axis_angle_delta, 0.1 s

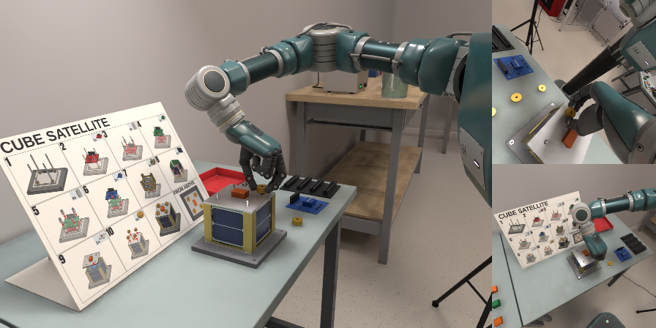R 446 -117 127, 0 1 -100, -100 -9 0, 17, tips 15 31 124, 23 64 125, 6 62 124, -10 42 57, -22 42 51. Base. Camera 269 620 420, 26 -91 -31, -96 -27 -1

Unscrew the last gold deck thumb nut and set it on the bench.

position: -0.1 0.0 0.2; rotation: -0.01 -0.02 1.00 22.2; gripper: 0.2; thumb: 0.1 1.2 -0.4; index: -0.1 -0.6 -0.2; middle: 0.0 -0.3 -0.1; ring: 0.0 0.0 -0.1; little: 0.1 -0.1 0.1
base: 0.0 0.0 0.0
